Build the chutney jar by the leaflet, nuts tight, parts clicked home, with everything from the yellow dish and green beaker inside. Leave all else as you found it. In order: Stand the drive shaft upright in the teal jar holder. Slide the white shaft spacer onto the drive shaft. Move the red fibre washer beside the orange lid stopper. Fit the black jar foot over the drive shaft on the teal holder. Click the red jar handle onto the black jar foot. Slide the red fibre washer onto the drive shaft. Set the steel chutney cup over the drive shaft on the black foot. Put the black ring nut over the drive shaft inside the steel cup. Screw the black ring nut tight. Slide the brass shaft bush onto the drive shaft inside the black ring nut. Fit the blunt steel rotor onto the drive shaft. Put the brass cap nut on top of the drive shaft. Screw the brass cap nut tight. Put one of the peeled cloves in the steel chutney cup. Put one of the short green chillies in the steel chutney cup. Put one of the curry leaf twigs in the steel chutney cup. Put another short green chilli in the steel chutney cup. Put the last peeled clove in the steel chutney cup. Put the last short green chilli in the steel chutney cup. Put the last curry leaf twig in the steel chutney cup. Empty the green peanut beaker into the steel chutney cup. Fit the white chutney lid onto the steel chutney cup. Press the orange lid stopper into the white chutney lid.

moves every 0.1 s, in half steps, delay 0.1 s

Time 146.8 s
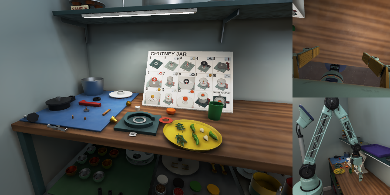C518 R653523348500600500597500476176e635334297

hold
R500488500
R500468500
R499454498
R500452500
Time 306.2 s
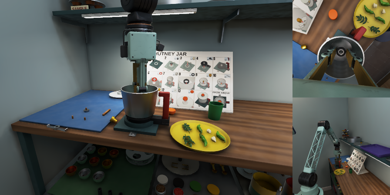C518 R494548374500600500538500407046e546381306

R500500500502420499500
R500500500502422499500
R500500500500422500500
R499500503500420500500
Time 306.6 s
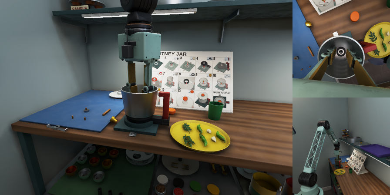C518 R494548374500600501579500439046e546381306

R498500501500420500500
R500500500500422500500
R500500500500422500500
R500500500500422500500
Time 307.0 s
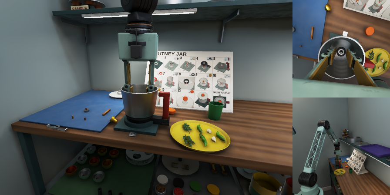C518 R494548374500600500600500495046e546381306

R500500500499422498500
R500500500499420498500
R500500500500420500500
R502500499500420500500
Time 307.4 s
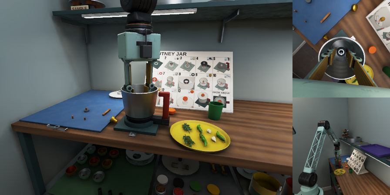C518 R494548374500600500585500553046e546381306

R502500499500422500500
R500500500500422500500
R500500500502422499500
R500500500502420499500
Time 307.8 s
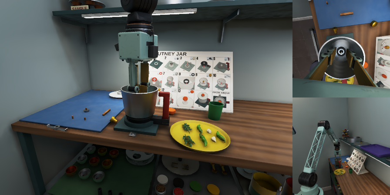C518 R495548374500600500540500592046e546381306

R500500500500420500500
R500500500500422500500
R498500501500422500500
R500500500500420500500
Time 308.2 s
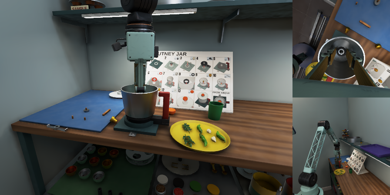C518 R494548374500600500474499597046e546381306

R500500500500420500500
R500500500500422500500
R500500500500422500500
R500500500500422500500
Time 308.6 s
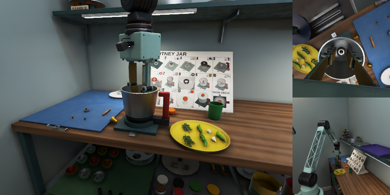C518 R494548374500600500424500565046e546381306

R500500500500420500500
R500500500500420500500
R500500500500422500500
R500500500502422499500
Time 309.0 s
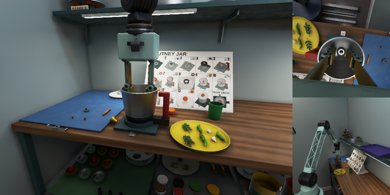C518 R494548374500600500401500510046e546381306

R500500500502420499500
R500500500500422500500
R500500500500446500500
R500500500500478500500
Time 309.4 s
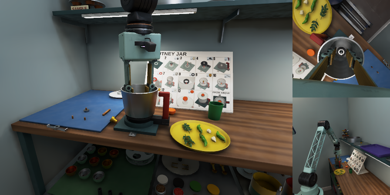C518 R494548374500600500408500461046e546381306

R500500500500496500500
R500500500500500500485
R500500500
hold
hold
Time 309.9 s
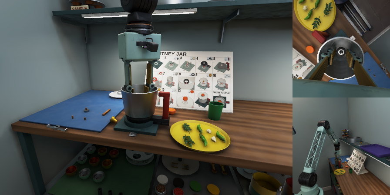C518 R494548374500600501410500456043e546381306

hold
hold
hold
hold
R500500500500534500500
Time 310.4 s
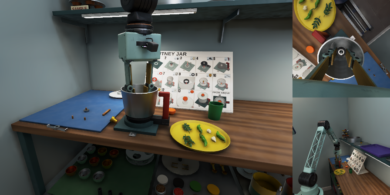C518 R494548374500600500410500456040e546381306

R500500500500568500500
R500500500500580500500
R500500500500578500500
R500500500500578500500
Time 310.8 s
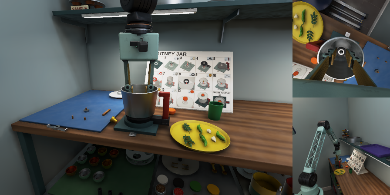C518 R494548374500600501400500503040e546381306

R500500500500580500500
R501500502500580500500
R501500502501580502500
R500500500501578502500
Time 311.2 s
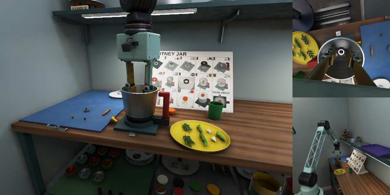C518 R494548374500600500424500565040e546381306

R500500500501578502500
R502500499501580502500
R502500499501580502500
R502500499501578502500
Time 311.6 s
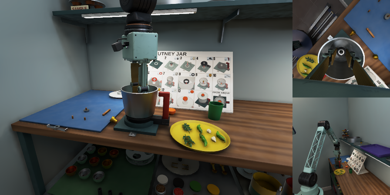C518 R494548374500600500467500594040e546381306

R502500499500580500500
R502500499500580500500
R502500499500580500500
R502500499500580500500
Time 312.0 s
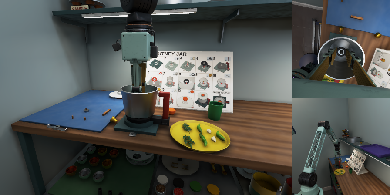C518 R494548374500600500533500594040e546381306

R502502499500580500500
R502502499500580500500
R502502499500580500500
R502502499500580500500
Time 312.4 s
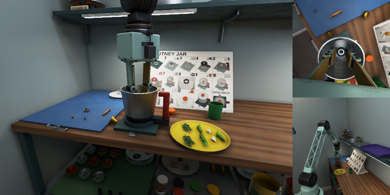C518 R494548374500600500576500565040e546381306

R502502499500580500500
R502502499500580500500
R502502499500580500500
R500502500500580500500
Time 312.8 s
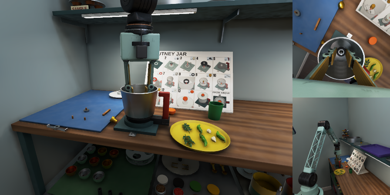C518 R494548374500600500600500503040e546381306

R500502500500580500500
R500502500500580500500
R500502500500582500500
R500502500501582502500
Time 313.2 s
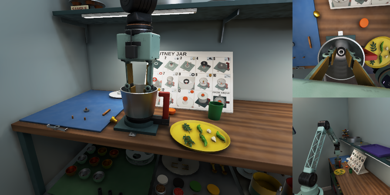C518 R494548374500600500588500452040e546381306

R500502500501580502500
R500502500500580500500
R500502500501580502500
R500504500501580502500
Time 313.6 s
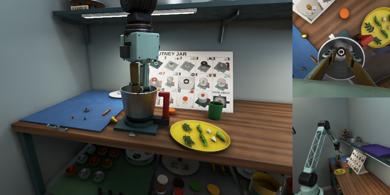C518 R494548374500600500545500411041e546381306

R500504500500580500500
R500504500500580500500
R500504500501580502500
R500504500501580502500
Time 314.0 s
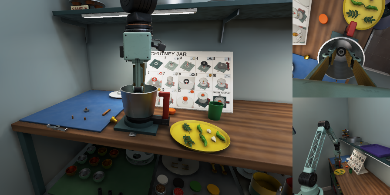C518 R494548374500600500487500401041e546381306

R500504500500580500500
R500504500500576500500
R500504500501548502500
hold
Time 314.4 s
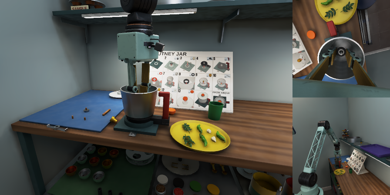C518 R494548374500600500436500423040e546381306

hold
hold
R500504500500500500510
R500504500500500500506
hold
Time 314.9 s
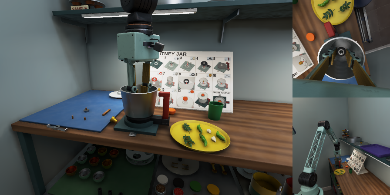C518 R494548374500600500434500425045e546381306

hold
R500504500500482500500
R500504500500450500500
R500504500500426500500
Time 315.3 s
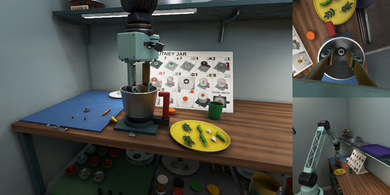C518 R494548374500600500442500419047e546381306

R500504500500418500500
R500504500500418500500
R500504500500418500500
R500504500500418500500
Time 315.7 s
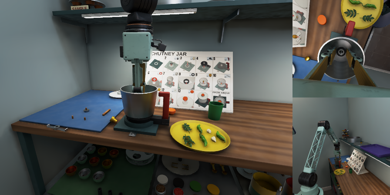C518 R494548374500600500498500400047e546381306

R500504500500420500500
R500504500500420500500
R500504500500418500500
R500504500500418500500
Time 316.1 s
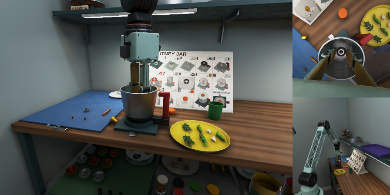C518 R495548374500600500561500421047e546381306

R500504500500420500500
R500504500500420500500
R500504500500418500500
R500504500500418500500
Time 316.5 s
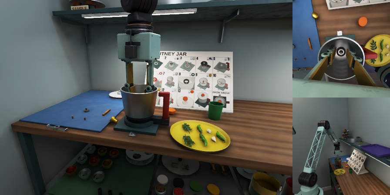C518 R495548374500600500593500462047e546381306

R500504500500418500500
R500504500500420500500
R500504500500420500500
R500504500500418500500
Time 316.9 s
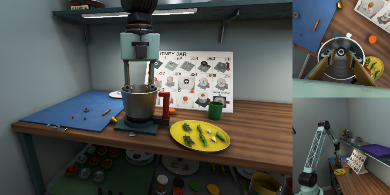C518 R494548374500600500598500521047e546381306

R500504500500440500500
R500504500500472500500
hold
R500504500500500500485
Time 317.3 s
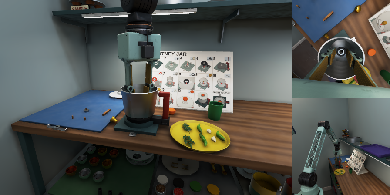C518 R494548374500600500584500554047e546381306

hold
hold
hold
hold
hold
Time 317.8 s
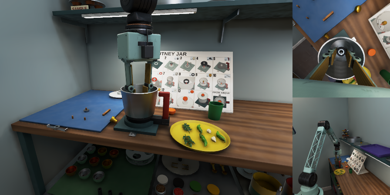C518 R494548374500600500584500553040e546381306

hold
hold
R500504500500532500500
R500504500500566500500
R500504500500580500500
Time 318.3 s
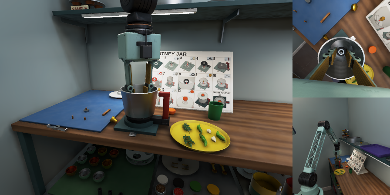C518 R494548374500600500592500539040e546381306

R500504500500580500500
R500504500500580500500
R500504500500580500500
R500504500500580500500
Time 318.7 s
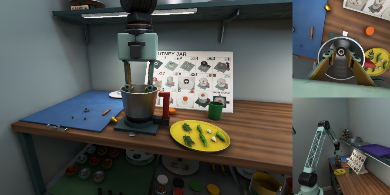C518 R494548374500600500596500473040e546381306

R500504500500582500500
R500504500500582500500
R500504500500580500500
R500504500500582500500
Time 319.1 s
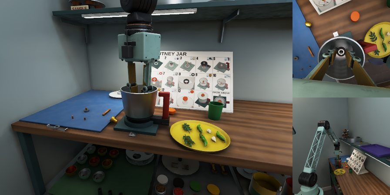C518 R494548374500600500564500423040e546381306

R500504500500584500500
R500504500500586500500
R502504499500586500500
R500504500500586500500
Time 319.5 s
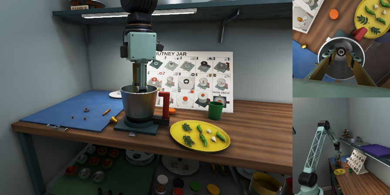C518 R495548374500600500518500402041e546381306

R500504500500586500500
R498504501500586500500
R498504501500586500500
R498504501500578500500
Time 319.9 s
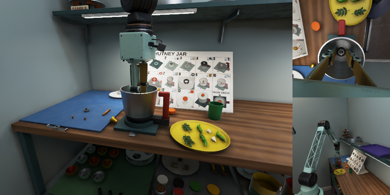C518 R494548374500600500451500413040e546381306

R500504500500546500500
hold
hold
R500504500500506500510
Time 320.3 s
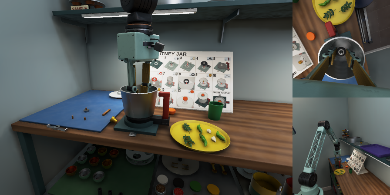C518 R494548374500600500436500423040e546381306

R500504500500506500506
hold
hold
hold
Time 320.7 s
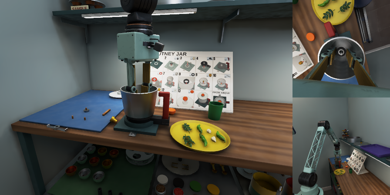C518 R494548374500600500434500425047e546381306

hold
R500502500500466500500
R500502500500430500500
R500502500500418500500
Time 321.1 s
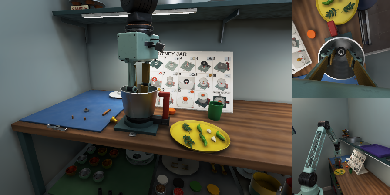C518 R494548374500600500448500415047e546381306

R500500500500418500500
R500500500500418500500
R498498501500418500500
R500498500500418500500
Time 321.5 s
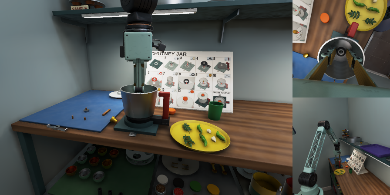C518 R494548374500600500508500400047e546381306

R500498500502428499500
R500500500500460500500
R500500500500488500500
R501500502
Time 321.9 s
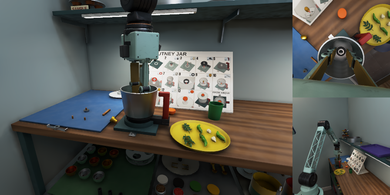C518 R494548374500600500547500412047e546381306

R500498500500502500485
hold
hold
hold
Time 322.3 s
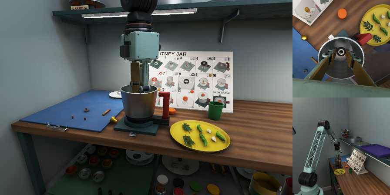C518 R494547374500600500547500412040e546381306

hold
hold
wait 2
R500500500500534500500
R500500500500568500500
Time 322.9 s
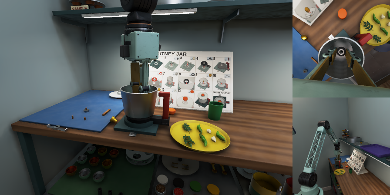C518 R494547374500600500545500411040e546381306

R500500500500586500500
R500500500500588500500
R500500500501586502500
R500500500501586502500
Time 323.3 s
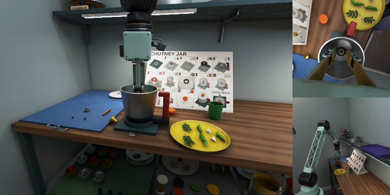C518 R494547374500600500488500401041e546381306

R500500500500588500500
R500500500500578500500
R500500500500544500500
R500500500
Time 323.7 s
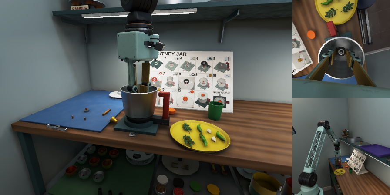C518 R495547374500600501436500423041e546381306

hold
hold
R500500500500504500510
R500500500500504500506
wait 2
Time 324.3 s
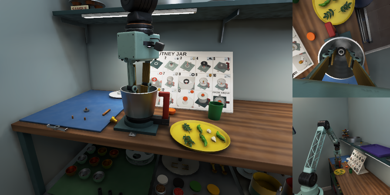C518 R495547374500600501435500424046e546381306

hold
hold
hold
hold
R500488500
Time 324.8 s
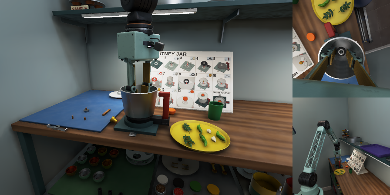C518 R494547374500600501434500424047e546381306

R500472500
R500446500
R500428500
R494416500498498496500
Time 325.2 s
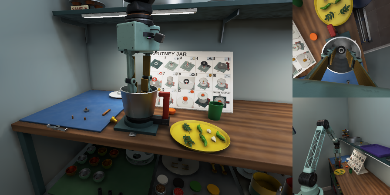C518 R494539374500600501434500424047e548378303

R484418503497496493488
R471426503494494485500
R462432503491490480500
R448444507490486472500
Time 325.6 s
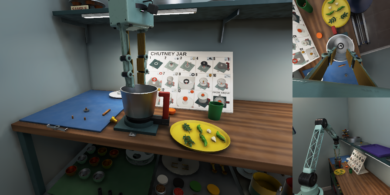C518 R489520374508600498438503421035e547376298

R442456507489484468500
R440482508486484467500
R448504505486484467500
R452534505484484468500
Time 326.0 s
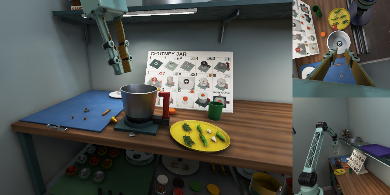C518 R479513376528596492448508415035e534385303

R458554504482484468500
R466570506482484468500
R468574502483486470500
R468572502484486472500
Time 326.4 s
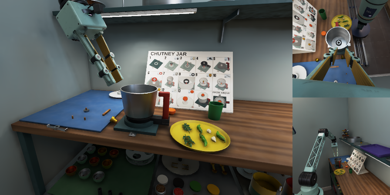C518 R470524377549586485460507409035e513407314

R471572503487488473500
R472570501487488473500
R473568503485488476500
R476566504485488476500
